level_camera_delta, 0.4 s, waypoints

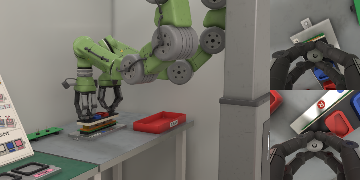R -105 323 1637, 0 100 0, -94 0 -35, 0, tips 19 -7 145, 18 6 145, -18 6 145, -18 -8 145. L -188 324 1501, 0 100 0, -51 0 86, 0, tips 19 7 145, 18 -6 145, -18 -7 145, -18 6 145. Base. Camera 407, 0 15 99, 100 0 0

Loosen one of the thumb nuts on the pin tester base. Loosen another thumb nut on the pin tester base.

R501500499500387500500t499504498i500491496m500491496r500508497 L500500500500388500500t499499500i500500500m500500500r500501500 B500500500
